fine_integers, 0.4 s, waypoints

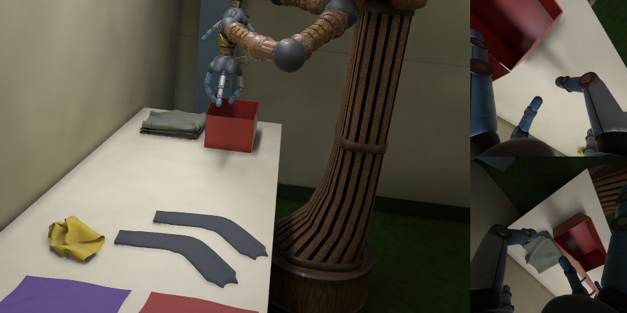R 540 -247 399, 0 0 -100, -18 98 0, 70, tips 0 -45 179, 146 0 158, 0 45 178, -145 0 158. L 510 289 251, 0 -1 -100, -100 -1 0, 45, tips 0 32 179, 142 0 161, 0 -32 179, -146 0 158. Base. Camera 308 2258 739, 6 -94 -35, -99 -10 9
53988,-24713,39936,-2863,31250,67,7006,0,-4476,17874,14571,17,15780,2,4490,17845,-14545,10,15774,50953,28931,25145,22231,-22091,46,4502,0,3218,17890,14175,-6,16137,0,-3243,17903,-14581,2,15754,0,0,0

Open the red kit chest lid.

53998,-24705,39931,-2862,31250,77,7049,0,-4474,17879,14490,18,15786,2,4487,17869,-14517,10,15802,53477,29016,25181,22279,-22052,35,4502,0,3218,17890,14830,3,15527,0,-3243,17903,-14579,2,15756,-2,9,-2
